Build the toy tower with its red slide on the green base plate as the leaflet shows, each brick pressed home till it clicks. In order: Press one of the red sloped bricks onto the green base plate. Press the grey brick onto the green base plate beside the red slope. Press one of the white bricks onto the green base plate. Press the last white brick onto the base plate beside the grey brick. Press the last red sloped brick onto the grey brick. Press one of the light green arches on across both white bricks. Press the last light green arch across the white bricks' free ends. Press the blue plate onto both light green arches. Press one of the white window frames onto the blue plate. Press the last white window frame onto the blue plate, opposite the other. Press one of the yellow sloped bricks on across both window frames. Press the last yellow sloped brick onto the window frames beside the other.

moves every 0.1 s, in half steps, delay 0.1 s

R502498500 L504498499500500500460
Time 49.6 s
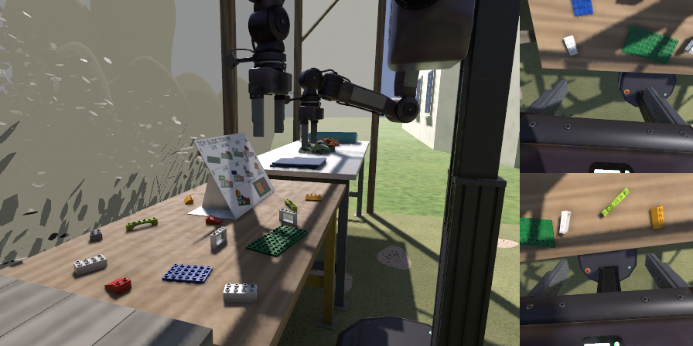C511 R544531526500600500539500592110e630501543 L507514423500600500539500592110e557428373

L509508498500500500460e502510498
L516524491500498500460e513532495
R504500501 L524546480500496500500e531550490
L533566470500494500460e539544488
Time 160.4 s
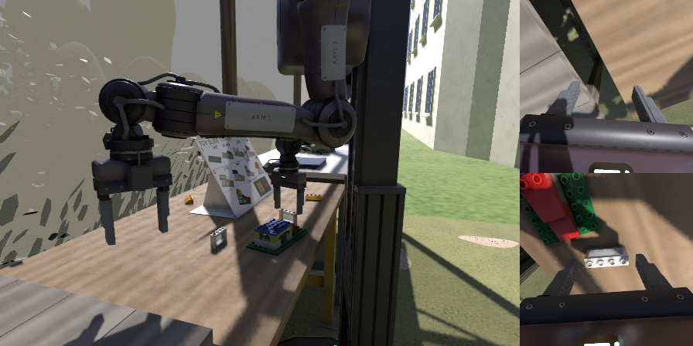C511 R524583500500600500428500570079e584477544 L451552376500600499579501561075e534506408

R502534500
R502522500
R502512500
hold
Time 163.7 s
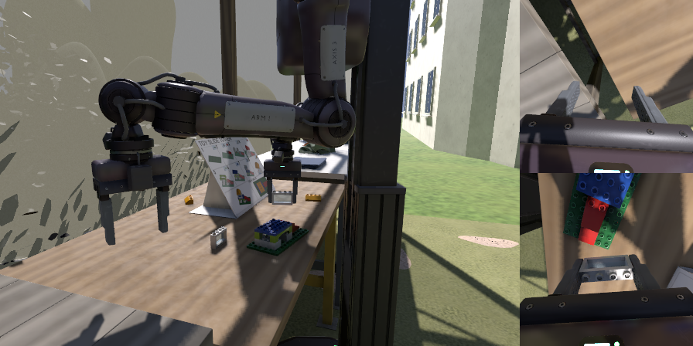C511 R518571487500600500400500505063e562484558 L451552376500600499579501561075e534506408

R476498438500434500500
R474500438500434500500
R474502438498436500500
R477504444498438500500
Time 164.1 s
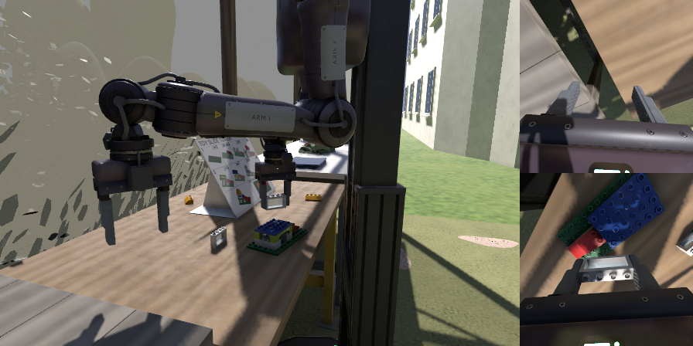C511 R512570474500600501411500455063e551494552 L451552376500600499579501561075e534506408

R481504453500442500500 L502498500
R487506465500454500500
R492510478498466500500
R496510489498480502500
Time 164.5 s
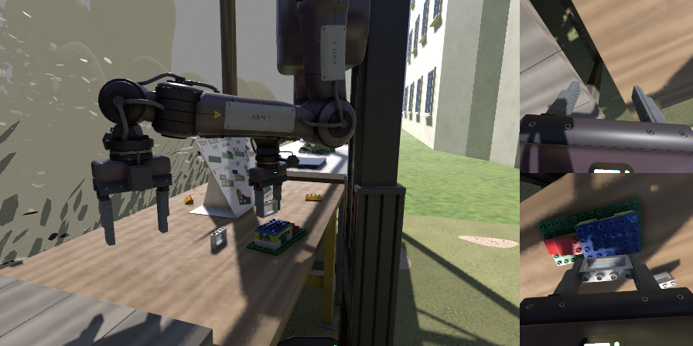C511 R507572463500600501438501422063e545500543 L451552375500600500579500561075e534506408

R500506500500492502500
R502502502500496500500
hold
hold
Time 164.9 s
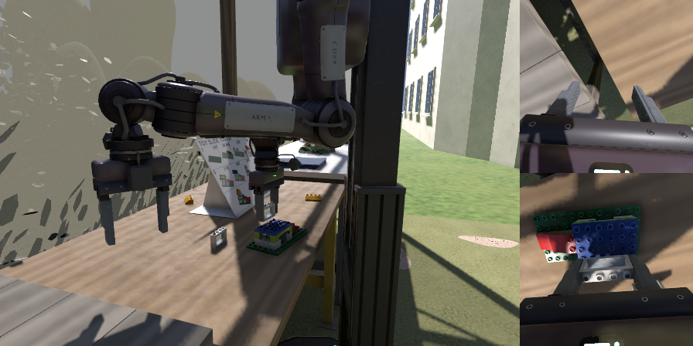C511 R506573462500600500446500416063e544501542 L451552376500600499579501561075e534506408

R500502500500502500500
R498504502
R498504502
R500506500
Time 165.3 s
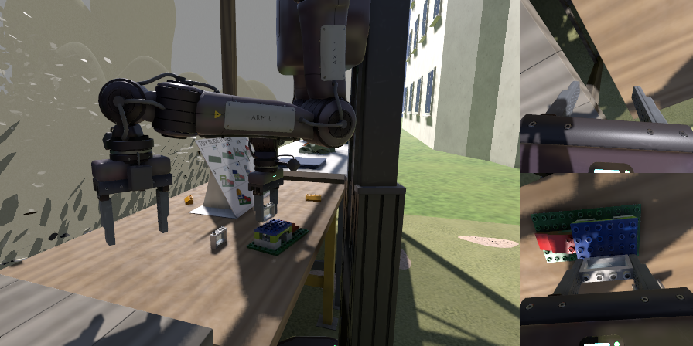C511 R506574462500600500446500416063e544501541 L451552376500600500579500561075e534506408

R500508500
R502508500
R502506500
hold
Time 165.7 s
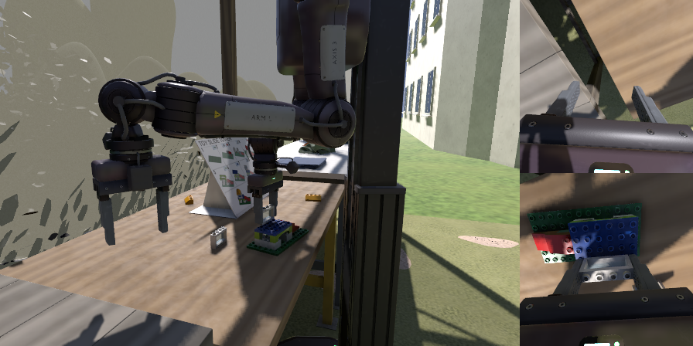C511 R506576462500600500446500416063e544501541 L451552376500600500579501561075e534506408

hold
hold
R502502500
hold
R502502500
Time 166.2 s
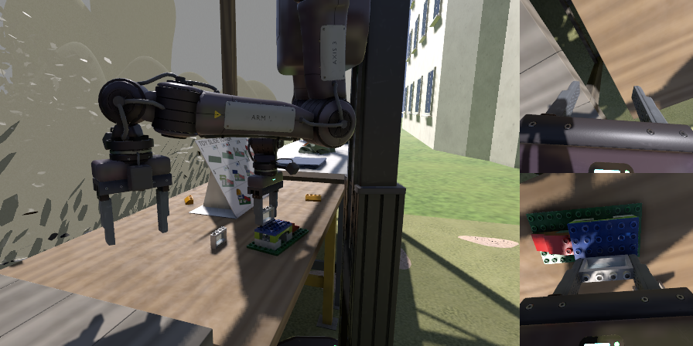C511 R506576462500600500446500416063e543501541 L451552376500600500579501561075e534506408

R502504500
R502504502
R499502504500498500500
R502502500500502500500
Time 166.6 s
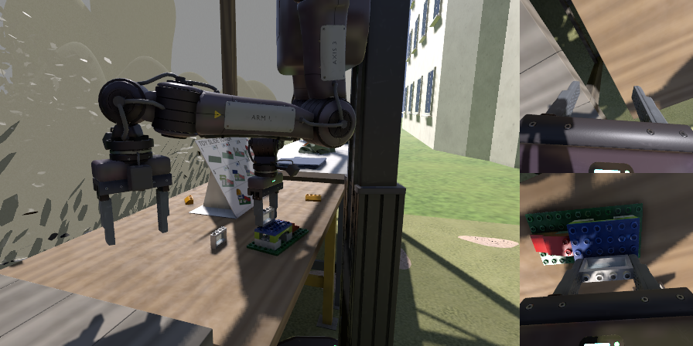C511 R506577462500600500446500416063e543501541 L451552376500600500579501561075e534506408

R505502497500506500500
R504506499500502500500
R502510500500498500500
R502512502
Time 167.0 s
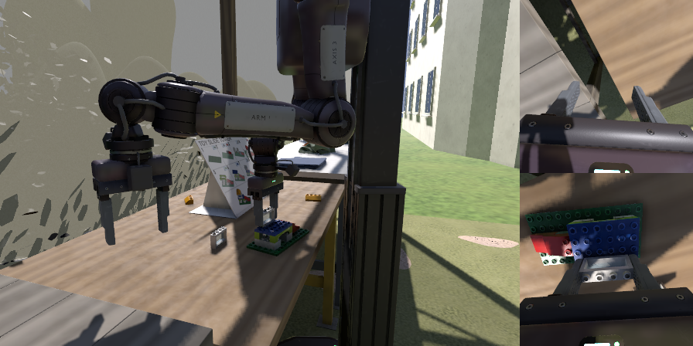C511 R506577462500600500445500417063e543501541 L451552376500600500579501561075e534506408

R502514502
hold
hold
R502506502
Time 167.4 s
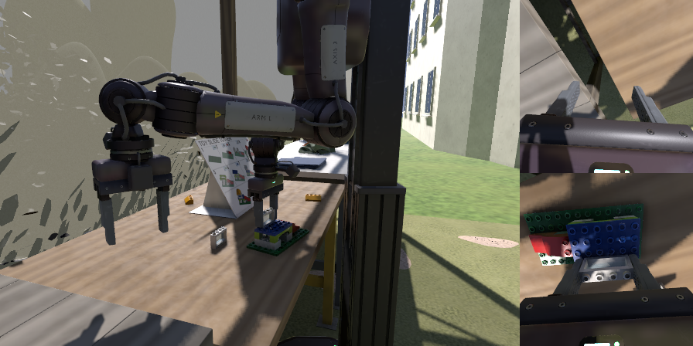C511 R506578462500600500445500416063e543501541 L451552376500600499579501561075e534506408

R502500502500500500512
hold
hold
hold
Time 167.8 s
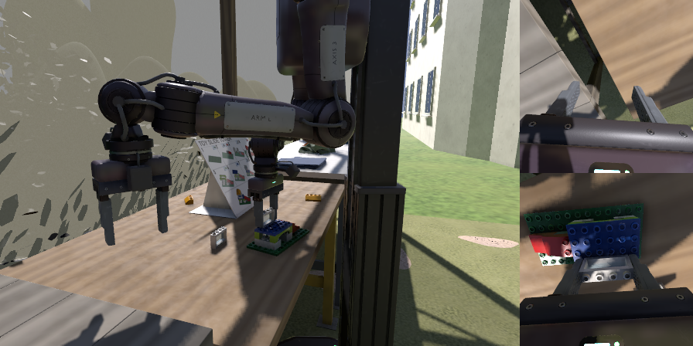C511 R506578462500600500445500416063e543501541 L451552375500600500579500561075e534507408

hold
hold
R502496500
R502484500
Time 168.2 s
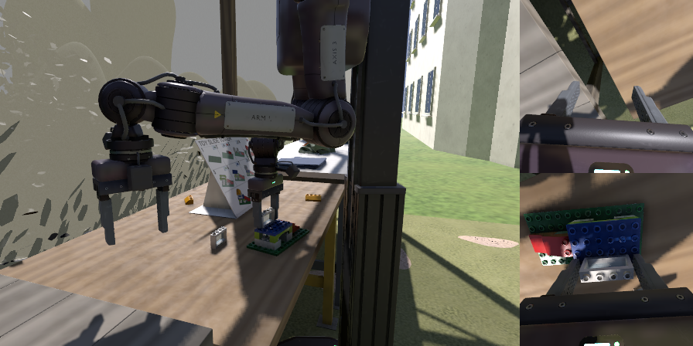C511 R506578462500600500445500416075e543501541 L451552376500600500579501561075e534506408

R502470500500498500511
R502454500500496500500
R494442499500494500500
R458446496500492502500
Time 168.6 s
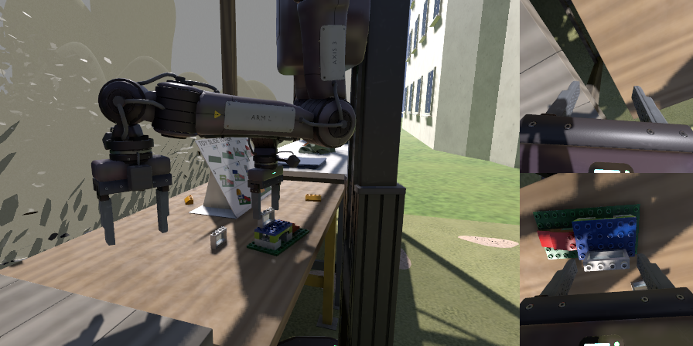C511 R505568462500600500447500415086e546501541 L451552376500600500579501561075e534506408

R420462492500488500500
R398486489500486500500
R394508489500488500500
R406526491500488502500
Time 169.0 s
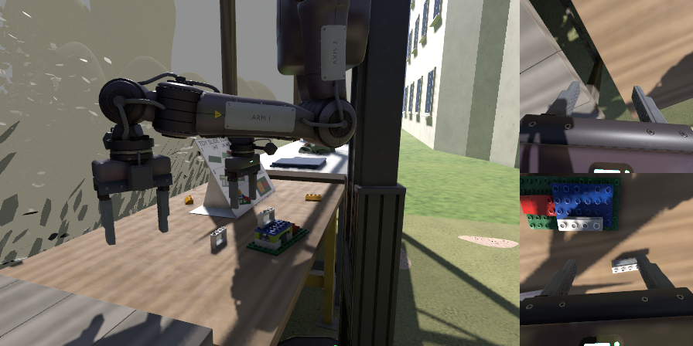C511 R484564460500600500455500410086e545505525 L451552375500600500579500561075e534506408

R428538493500488502500
R456542497500490502500
R482538500500494502500
R496526501
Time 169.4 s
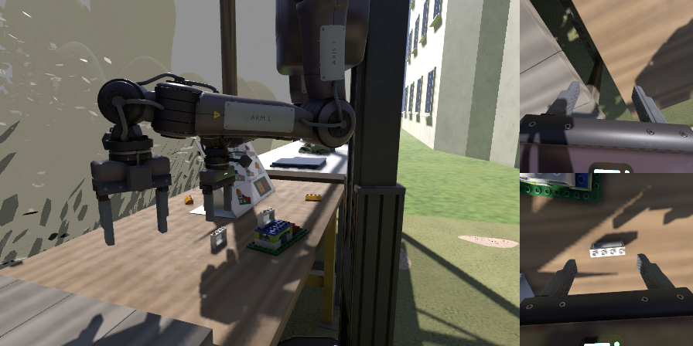C511 R473572458500600500462500408086e537507520 L451552375500600500579500561075e534506408

R500514502500498500500
R502506500
hold
hold
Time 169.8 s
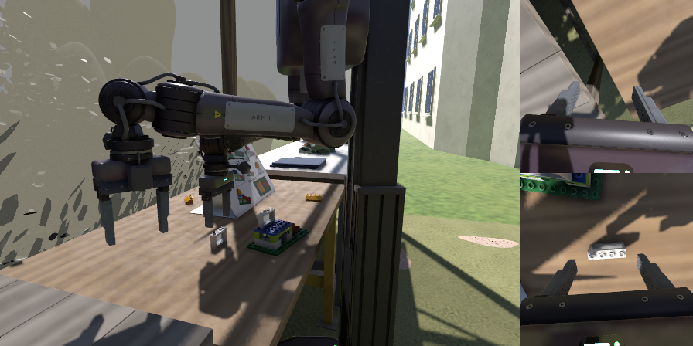C511 R473575458500600500463500407086e535507521 L451552375500600500579500561075e534506408

hold
hold
hold
R504498503
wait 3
R502518500500502502500e497500504
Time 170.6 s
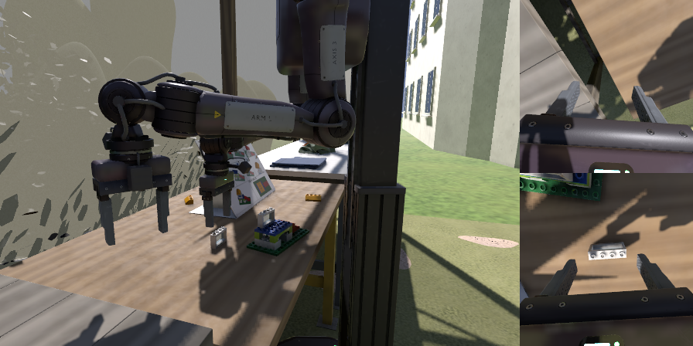C511 R473575459500600500463500407086e536507521 L451552375500600500579500561075e534506408

R500536500502502502493e491500504
R500546500e483500503
R502548500500502500500e480500500
R502544500
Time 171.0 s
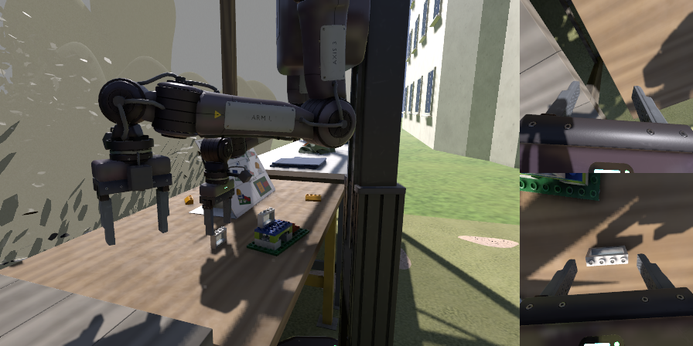C511 R473582458499600501462500407086e534507522 L451552375500600500579501561075e534506408

R502534500
R502520500
R502510500
hold
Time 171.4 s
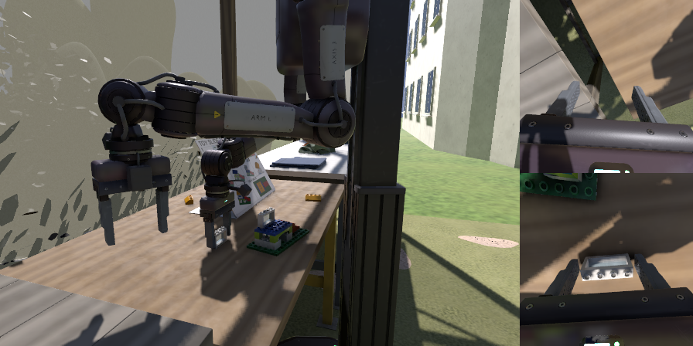C511 R473590458500600501462500408079e530507521 L451552375500600500579501561075e534506408

hold
R502500500500500500460
R502500502500500500460
R502500502500500502460
hold
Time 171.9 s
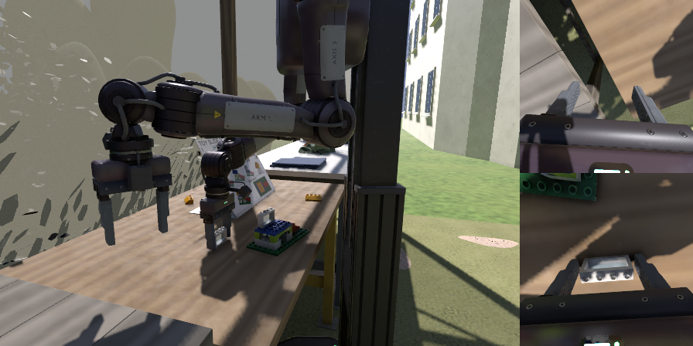C511 R473590458500600501461500408072e530507521 L451552375500600500579500561075e534506408

R502498500500500500460
R500498500500500500490
R502498500500500500490
R502500500500500500490
hold
